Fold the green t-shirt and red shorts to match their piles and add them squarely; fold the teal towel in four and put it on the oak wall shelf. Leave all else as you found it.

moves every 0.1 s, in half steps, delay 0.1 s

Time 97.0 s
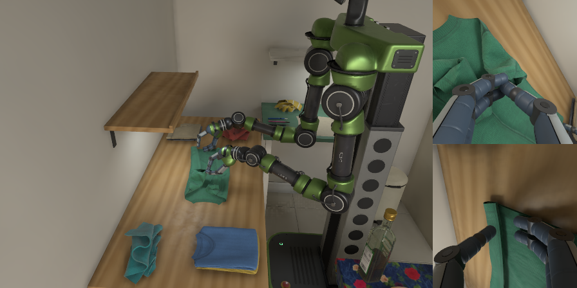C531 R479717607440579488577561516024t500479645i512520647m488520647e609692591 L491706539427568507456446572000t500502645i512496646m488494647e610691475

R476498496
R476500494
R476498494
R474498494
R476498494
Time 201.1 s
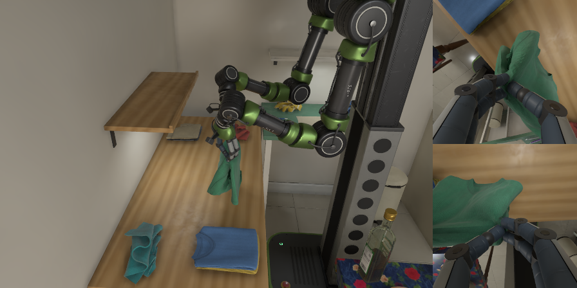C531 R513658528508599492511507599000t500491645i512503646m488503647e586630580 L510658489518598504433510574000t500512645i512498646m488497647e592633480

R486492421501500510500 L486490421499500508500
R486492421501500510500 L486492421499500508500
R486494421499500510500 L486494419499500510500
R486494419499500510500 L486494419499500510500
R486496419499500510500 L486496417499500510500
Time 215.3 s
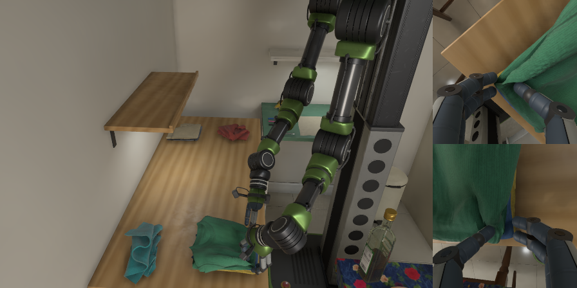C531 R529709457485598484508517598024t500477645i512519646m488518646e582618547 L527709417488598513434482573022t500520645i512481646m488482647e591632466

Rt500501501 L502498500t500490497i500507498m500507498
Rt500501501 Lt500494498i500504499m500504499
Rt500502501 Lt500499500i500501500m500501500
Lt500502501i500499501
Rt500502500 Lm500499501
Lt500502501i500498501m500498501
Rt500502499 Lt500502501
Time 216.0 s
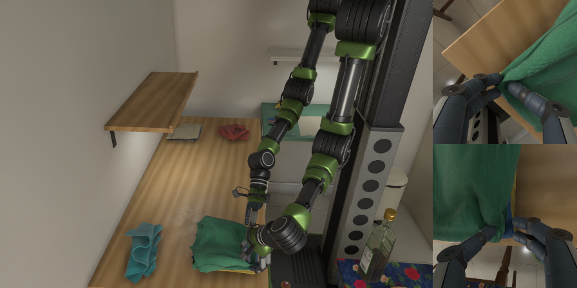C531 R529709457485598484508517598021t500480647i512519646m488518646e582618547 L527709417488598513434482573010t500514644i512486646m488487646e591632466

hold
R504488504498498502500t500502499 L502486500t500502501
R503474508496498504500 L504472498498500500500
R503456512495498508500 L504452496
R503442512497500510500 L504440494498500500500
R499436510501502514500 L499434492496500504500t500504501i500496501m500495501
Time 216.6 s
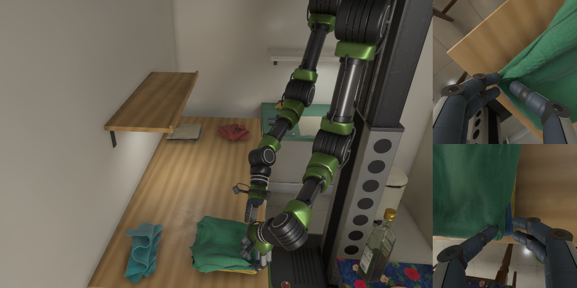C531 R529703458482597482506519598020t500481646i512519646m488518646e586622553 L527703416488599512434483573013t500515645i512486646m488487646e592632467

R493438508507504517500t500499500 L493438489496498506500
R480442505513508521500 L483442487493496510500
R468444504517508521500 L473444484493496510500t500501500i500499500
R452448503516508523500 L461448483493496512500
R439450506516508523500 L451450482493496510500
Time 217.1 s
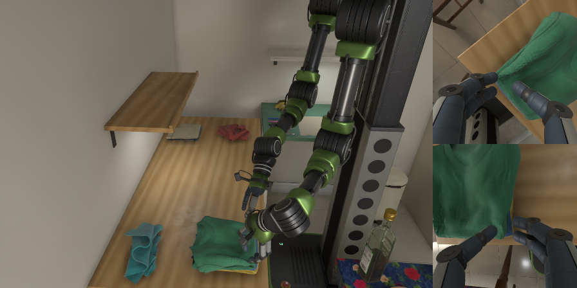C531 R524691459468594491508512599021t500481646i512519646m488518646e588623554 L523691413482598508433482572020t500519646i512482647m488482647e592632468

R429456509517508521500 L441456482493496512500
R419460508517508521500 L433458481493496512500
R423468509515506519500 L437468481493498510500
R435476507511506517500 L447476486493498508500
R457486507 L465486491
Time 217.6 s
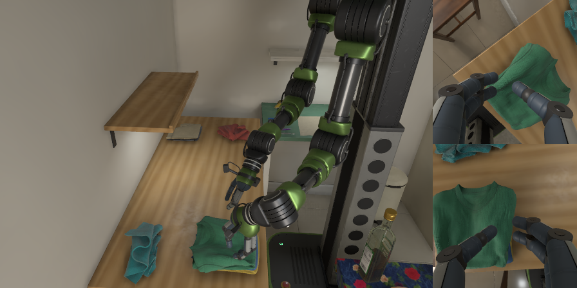C531 R507684461454589503512503599021t500481646i512519646m488518646e583619548 L509684409475597502433481571020t500519646i512482647m488482647e588631464

R480492505504502506500
hold
hold
hold
L502498500
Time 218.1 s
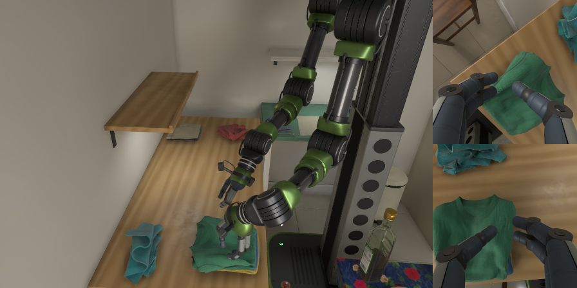C531 R505683461453588504513502599021t500481646i512519646m488518646e582618547 L507683408475597502433481571020t500519646i512482647m488482647e587631463

hold
hold
hold
R502498502 L502498500
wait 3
R499500508498500500500 L496498498500508502500
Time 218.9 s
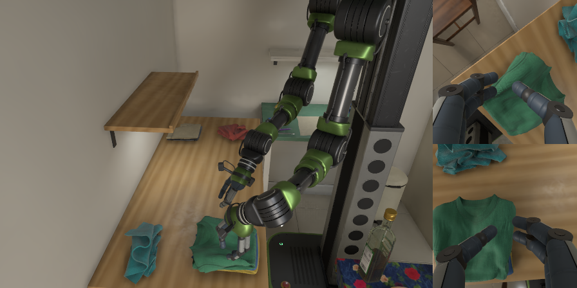C531 R505683461453588504513502599021t500481646i512519646m488518646e581617547 L507683408475597502433481571020t500519646i512482647m488482647e587631463

R495502516496498498500 L490498493500516504500
R490504525492498497500 L483500489500526506500
R488504531490498495500 L477502486499532508500
R485504535490498495500 L473502484499536508500
R485504535490498495500 L473504482499538508500
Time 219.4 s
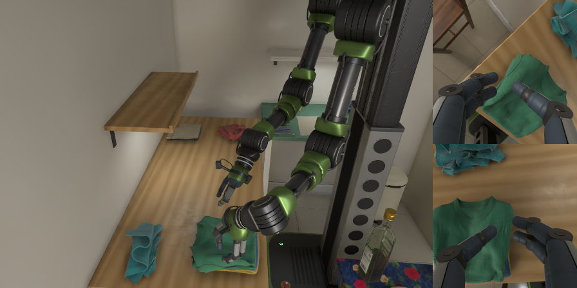C531 R503684466455589500512506599021t500481646i512519646m488518646e582620551 L503684406471596506447479582020t500519646i512482647m488482647e582628456

R485504535490498497500 L473504482499538508500
R487504535488498497500 L471504482499538508500
R487504537488498497500 L471502482499538508500
R487504537488498495500 L471502482499538508500
R485504537490498495500 L471502482499538508500
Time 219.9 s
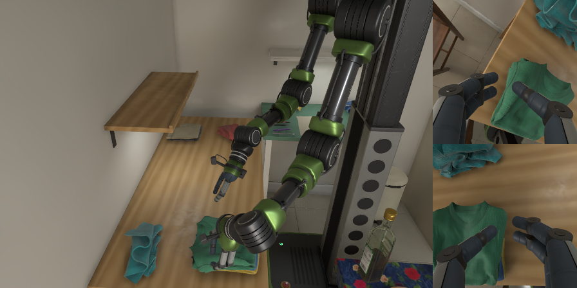C531 R500686473458590491510514598021t500481646i512519646m488518646e582623558 L496685401469594515475476594020t500519646i512482647m488482647e572622444

R485504535490498495500 L471502482499538510500
R485504535490498495500 L471502480499538510500
R485504535490498497500 L473502482497536508500
R490504531490498497500 L477500484498532506500
R492502524 L485500491498524506500
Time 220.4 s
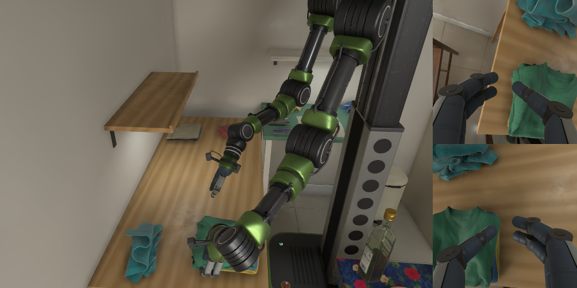C531 R497687479460591485509520598021t500481646i512519646m488518646e583625564 L490686398468592522499476597020t500519646i512482647m488482647e560609431

R497500516 L492498497500514504500
R499498508
L502496502500502500500
hold
hold
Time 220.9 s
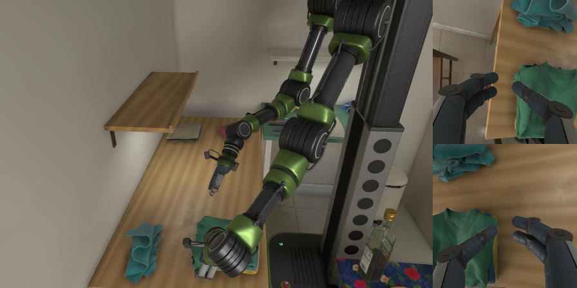C531 R496687481461591484509521597021t500481646i512519646m488518646e583626565 L489686397468592524505476597020t500519646i512482647m488482647e556603427

hold
R502502502 L504500504e496500498
R502514502e496514498 L504510504e498510498
R502530502e496530498 L504528504e496526496
R502548502e496544498 L504546502e493534491
R502562500e494550496 L502562502e487530483
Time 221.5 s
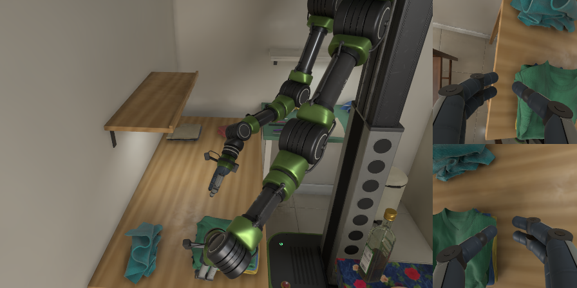C531 R496690481461591484509521597021t500481646i512519646m488518646e583629565 L489690397468592524505476597020t500519646i512482647m488482647e556607427

R502562500e496552496 L502560502e489536487
R502560500e496552498 L502558502e491538489
R504552502e498554498 L504550502e498550498
R504552502e498554498 L504550502e496548496
R504550502e498554498 L504548504e498552498
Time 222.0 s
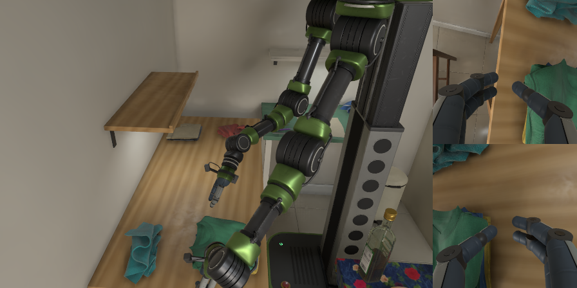C531 R496703481461591484509521597021t500481646i512519646m488518646e583641565 L489702397468592524505476597020t500519646i512482647m488482647e555616426

R502550502e496552498 L504548504e498552498
R502542502e498552500 L504540504e504562506
R502528502e498542500 L504526502e507554509
R502512502
hold
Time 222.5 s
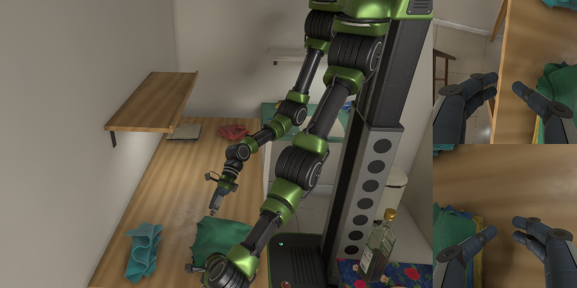C531 R496712481461591484509521597021t500481646i512519646m488518646e583650565 L489711397468592524505476597020t500519646i512482647m488482647e556628427

hold
hold
hold
hold
R502498498 L504496506
R502498496 L503496510
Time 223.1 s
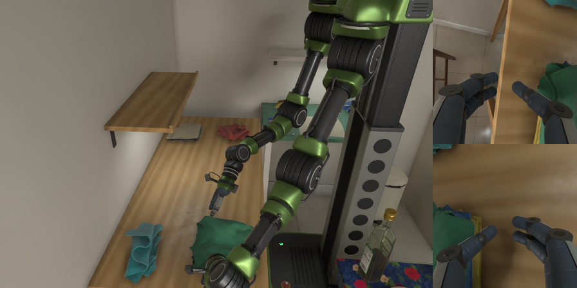C531 R496712481461591484509521597021t500481646i512519646m488518646e583651565 L489711397468592524505476597020t500519646i512482647m488482647e557628427

R500498494 L503496514
R501498492 L503496516
R501498490 L503496518
R501498490498498500500 L505498518
R501498490 L505498518
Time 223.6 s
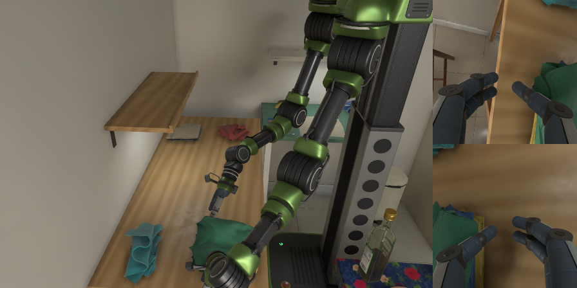C531 R496712479461591484509521597021t500481646i512519646m488518646e582650563 L489711400468592524505476597020t500519646i512482647m488482647e559632431

R501498490 L505498518
R501498490500500500500 L505498518
R501498490 L503496518
R501498490 L503496516
R501498492 L503496516
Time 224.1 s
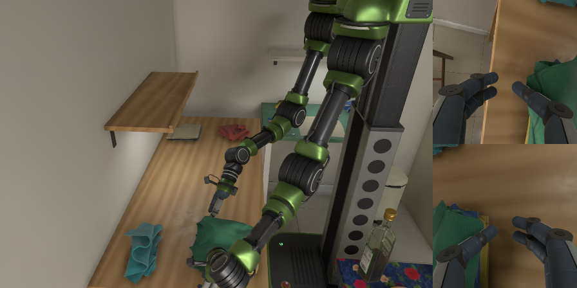C531 R496712476461591483509522597021t500481646i512519646m488518646e581649562 L490711403468592524505477597020t500519646i512482647m488482647e561636434

R501498492 L503496516
R501498492 L503498518
R501498490 L503498518
R501498490 L503498518
R501498490 L505498518
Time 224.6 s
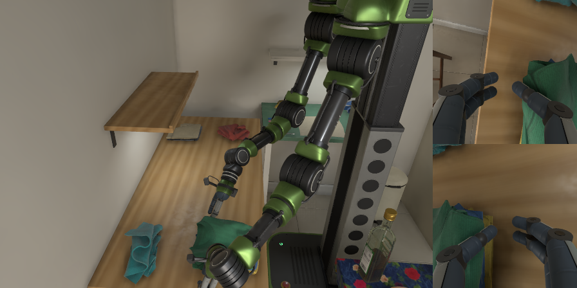C531 R495712474461591483509522597021t500481646i512519646m488518646e579648560 L490711406468592524505477597020t500519646i512482647m488482647e562639437

R501498490 L505498518
R501498490 L503496516
R501498490 L503496516
R501496490 L503498516
R501498490 L503498518
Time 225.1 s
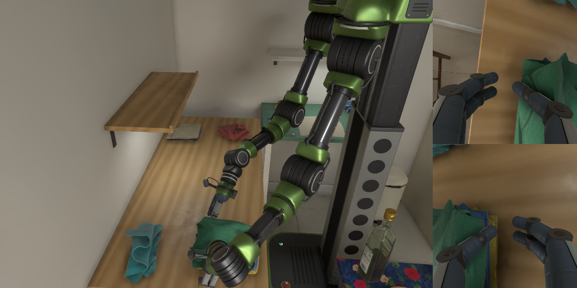C531 R495712472461591483509522597021t500481646i512519646m488518646e578647558 L490711409468592524505476597020t500519646i512482647m488482647e564641440

R501498490 L503498516
R501498490 L503498518
R501496492 L503498514
R500498494 L503498512
Lt500501500
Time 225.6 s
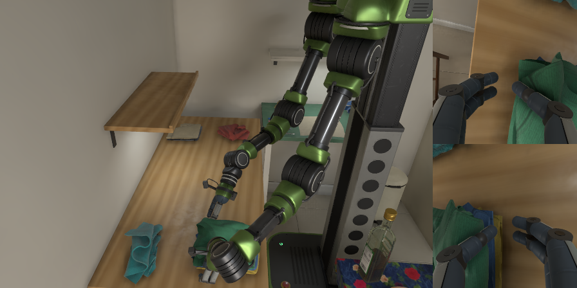C531 R495712469461591483509522597021t500481646i512519646m488518646e577645556 L490711412468592524505476597020t500519645i512482647m488482647e565643443

R502498500
hold
L502498502
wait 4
L504496504
hold
hold
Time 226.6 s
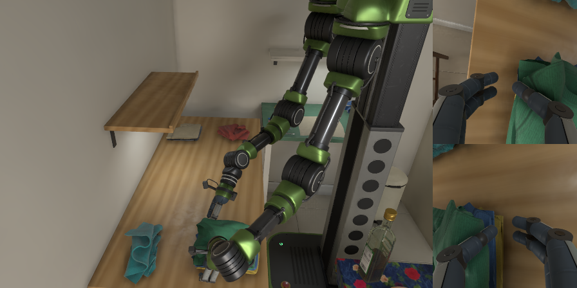C531 R494712469461591483509522597020t500481645i512519646m488518646e577645556 L490711412468592524505476597020t500519645i512482647m488482647e565643443

hold
R502498504 L502498500
R503494516 L499494488
R504488528 L498488474
R506478534502500498500 L498478466496500498500
R506468529504500496500 L498470470492500497500
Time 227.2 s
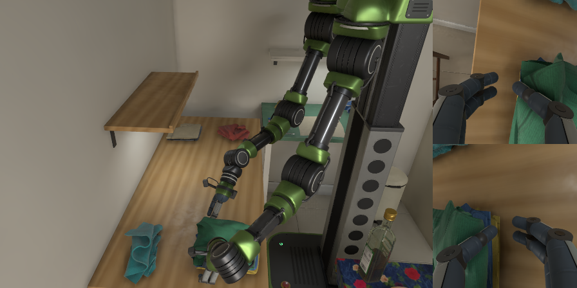C531 R495710472461591483509522597020t500481646i512519646m488518646e579647559 L490710409468592524505477597020t500519645i512482647m488482647e564641441

R507462517511500493500 L501462484488500495500
R508456505515500491500 L504456496482502493500
R511448493517500489500 L506456506481502491500
R513446487517500487500 L503468508
R511460489513500491500 L504482506
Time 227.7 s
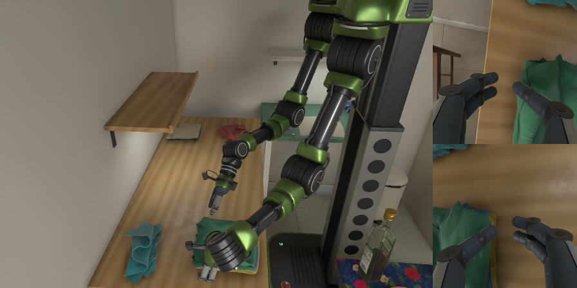C531 R496702473467594492510512599020t500481646i512519646m488518646e578646557 L490702407473595514505487599020t500519645i512482647m488482647e565643444

R507476492
hold
hold
hold
R502496502 L502496502498500500500
R502488502e496488498 L502486502e498488500
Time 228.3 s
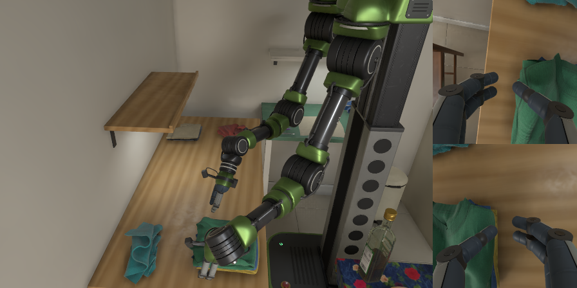C531 R497699472469595495510509599020t500481646i512519646m488518646e576645555 L490702407473595513505488599020t500519645i512482647m488482647e565644444

R502472502e496470498 L502470502e498472498
R502452502e496454498 L502452502e498454498
R502440502e498444498 L504442502e498444498
R502440502e496442498 L504440502e498442498
R502450502e496444496 L504448502e496444496
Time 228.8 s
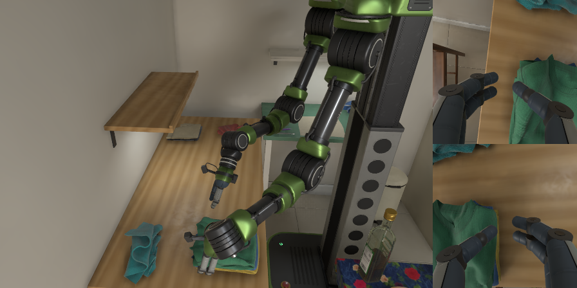C531 R497690472469595495510509599020t500481646i512519646m488518646e576637555 L490693407474596513505488599020t500519645i512482647m488482647e565636444

R502468502e496460496 L502466502e496460496
hold
hold
hold
hold
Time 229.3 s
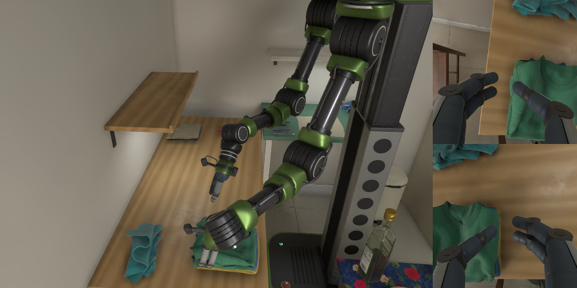C531 R497687472469595495510509599020t500481646i512519646m488518646e576632555 L490689407474596513505488599020t500519645i512482647m488482647e565631444

hold
R500502494 L501500512502496502500
R495510482498502502500 L500504522504492504500
R492518469496502504500 L498512534505488508500
R489526463496502504500 L495518540505486510500
R489530463496502504500 L495524542507484511500
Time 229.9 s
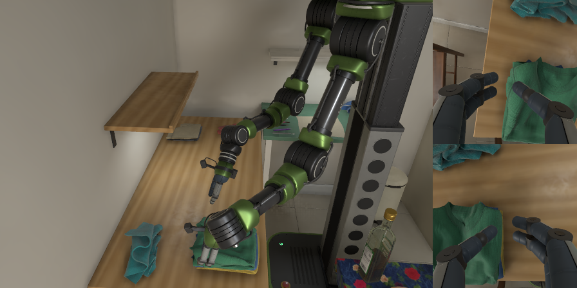C531 R496689469468595494511510599020t500481646i512519646m488518646e575630552 L490690411471595513501486599020t500519645i512482647m488482647e568634448

R490532465494502506500 L497526540507482511500
R494536471 L499530536507482511500
R496538476494500506500 L502532532507484511500
R497538480 L502534528505488508500
R499540486 L502538524504492506500
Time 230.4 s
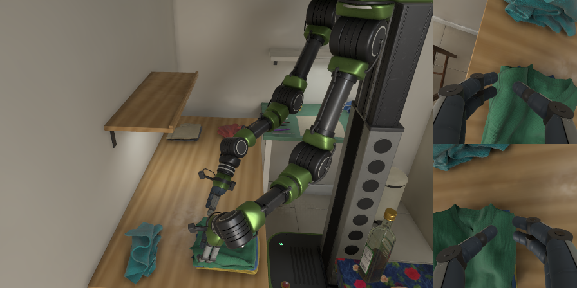C531 R493697462465593491511514598020t500481646i512519646m488518646e571625546 L489697418462591514490481598020t500519645i512482647m488482647e573638454

R501542488498500502500 L503542520
R501546492 L505546516
R502540494 L503540512
R502530498 L503532508
R504516500
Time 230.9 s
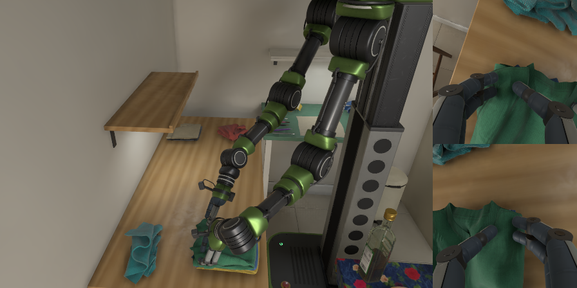C531 R493706459465593490511515598020t500481646i512519646m488518646e566618540 L489706421460591514488480597020t500519645i512482647m488482647e574638455

R504506502m500500501 L504506504
hold
hold
hold
hold
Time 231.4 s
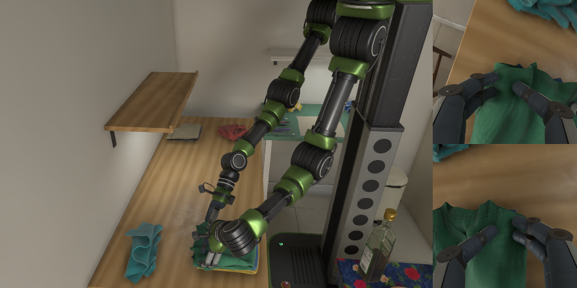C531 R493707459465593490511515598020t500481646i512519646m488518647e565616539 L489707421460591514488480597020t500519645i512482647m488482647e574638455

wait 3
R504500504
hold
hold
R502500502 Lm500499500
Rt500501500 L502502504
hold
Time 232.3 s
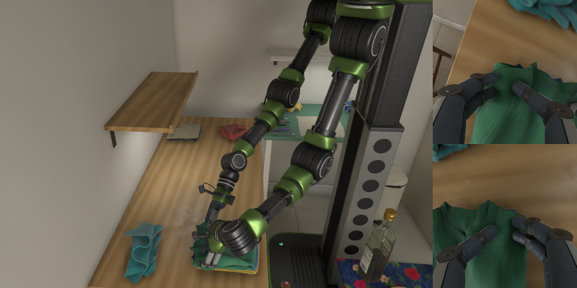C531 R493708459465593490511515598020t500481645i512519646m488518647e565615539 L489707422460591514488480597020t500519645i512482647m488482646e574638455

hold
R504500504 L504500502
hold
Rm500501500
hold
R504498502t500499500m500501500
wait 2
Lm500500501
hold
R504494502 L502498504502498498500
Rm500501501 L502496504
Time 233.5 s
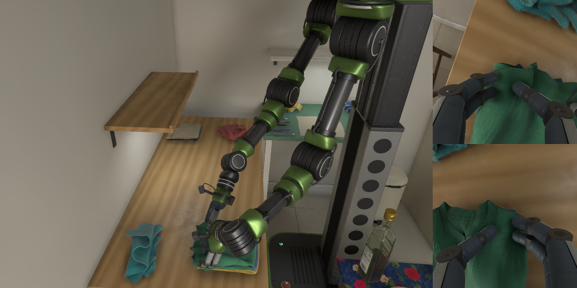C531 R493708459465593490511515598020t500481645i512519646m488518646e565615538 L489707421460591514488480597020t500519645i512482647m488482647e574638455

hold
R502494498
R502496496m500501500 L504500504
R503496490 L504500506
R503496490
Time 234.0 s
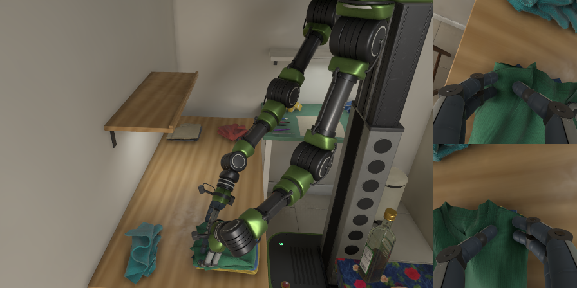C531 R493707459465593490511515598021t500481645i512519646m488519647e564613537 L489707422461591514487479597021t500519645i512482647m488482647e574638455

R503494492m500499500e474448466 L502498506
Rt500501500m500498500e484464477 L502498506
L501498508
Rm500498499
Rm500498499
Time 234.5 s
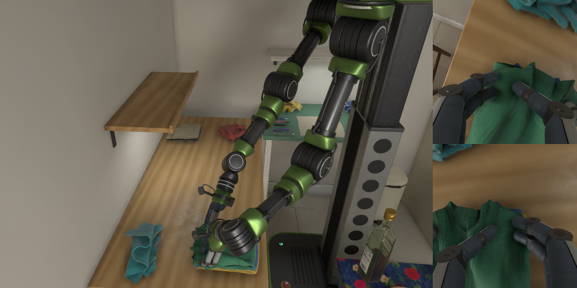C531 R493707457465593490511515598020t500482645i512519646m488519647e561607533 L489707423461591514487479597021t500519645i512482647m488482647e574639456

Rt500499500 Lm500501499
Rm500498500
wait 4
Lm500501500
R504496502
R504484498e519536519 L502488502
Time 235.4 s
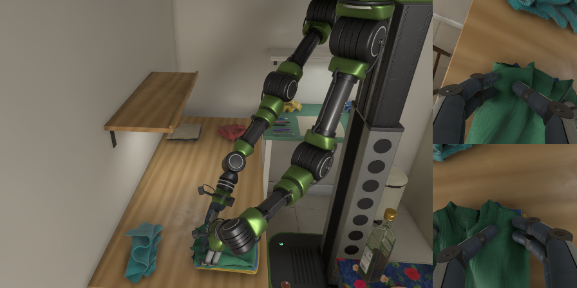C531 R493707457465593490511515598020t500481645i512519646m488517647e561607533 L489707423461591514487479597021t500519645i512482647m488482646e574639456

R504472494e530554530 L504474502
R503458492m500500501 L504462502500502502500
R502450494m500501500 L504454502
R506456494 L506462502
R512474499 L508476501
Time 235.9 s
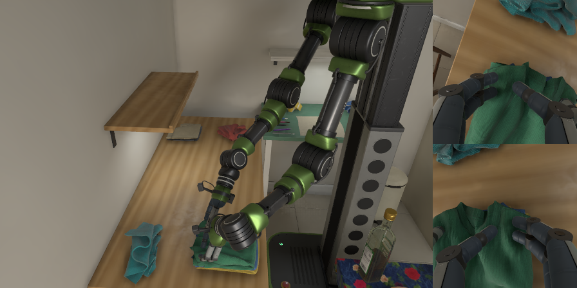C531 R493699455465593490511515598020t500481645i512519646m488518647e566617538 L490700423460591515488479597020t500519645i512482647m488482646e576640457

R522488502 L518490497
R532496504 L529496492
R547498509 L541498489
R559498512 L553498486
R573498517 L565498483
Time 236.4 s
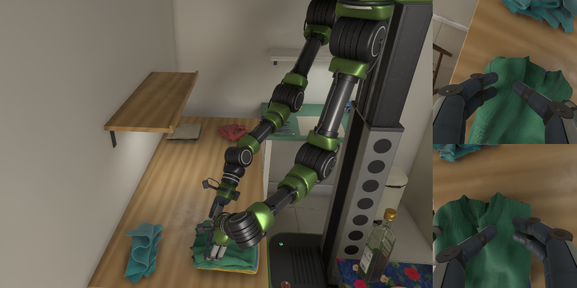C531 R501699456465593490511515598020t500481645i512519646m488518647e573624543 L496699421460591515488479597020t500519645i512482647m488482646e579641458

R583498520 L574498481
R579498522 L570500481
R567500521 L559500484
R545498515 L539500489
hold
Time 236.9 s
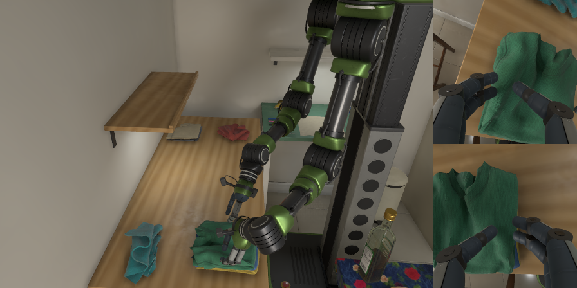C531 R514699459465593490511515598020t500481645i512519646m488518647e584634552 L508699417460590515488479597020t500519645i512482647m488482646e585643460

hold
hold
R504502496 L510500503498500500500
R509504491 L516500505
R511508483 L524504508
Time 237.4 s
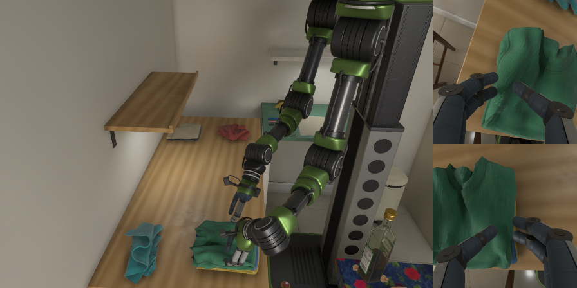C531 R515699459465593490511515598020t500481645i512519646m488518647e584634552 L509700417460591514488480597020t500519645i512482647m488482646e586643461

R513512481 L526508508
R511516483 L524514508500500498500
R511520489 L518518507
R509522493 L512520507
R506524494 L509522509
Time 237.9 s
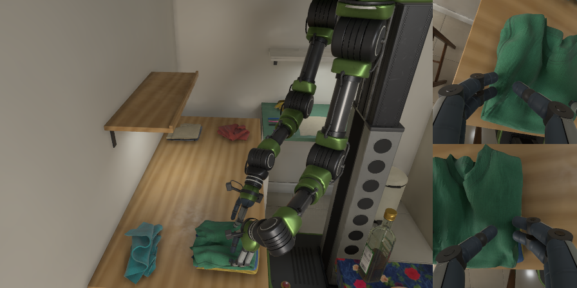C531 R517703455465593490511515598020t500481645i512519646m488518647e584632549 L513703418461591514488480597020t500519645i512482647m488482646e588644463

R504522496 L508520507
R504518500 L506516504
R504510502 L502510502
L502504502m500499500
hold
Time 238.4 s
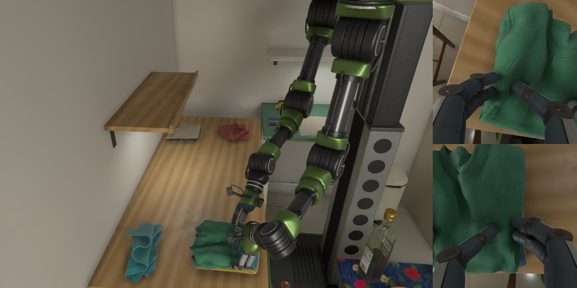C531 R517706455465593490511515598020t500481645i512519646m488518647e583631547 L514706419461591514488480597020t500519645i512482647m488482646e588644463

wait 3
R502500502 L502500502m500500501
R502502502 L502502502
R502504500 L502504502
hold
R502502500
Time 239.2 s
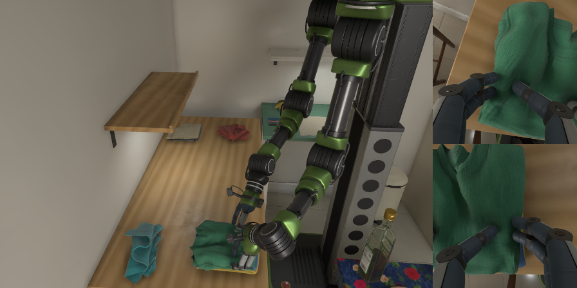C531 R517707455465593490511515598020t500481645i512519646m488518646e583631547 L514707419461591514488480597020t500519645i512482647m488482647e588644463

R502502502
L502500502
hold
R502500502 Lm500500499
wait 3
R502484502 L502482502
